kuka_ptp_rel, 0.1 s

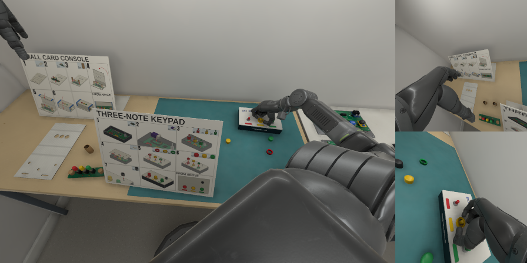R joints -30 56 30 84 85 -52 -40, 311 -597 37, 1 0 -100, 99 16 1, 16, tips 17 25 107, 17 68 108, 7 44 74, -10 40 66, -21 39 59. L joints 88 1 -33 65 27 -108 31, 602 59 467, 0 0 -100, -100 0 0, 96, tips 15 12 123, 21 -106 124, 4 -106 125, -13 -107 122, -28 -104 102. Torso joints 361. Base. Head -35 52. Camera 55 -46 644, 50 -35 -79, -57 -82 0

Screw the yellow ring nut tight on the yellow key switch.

R: PTP_REL {A1 -0.03, A2 0.15, A3 -0.13, A4 0.19, A5 -0.45, A6 0.16, A7 0.68}
R: GRIP(14.1)
R: SET_thumb({thumb_x 0.3, thumb_y 2.7, thumb_z 0.0})
R: SET_index({index_x 0.0, index_y -2.5, index_z 0.0})
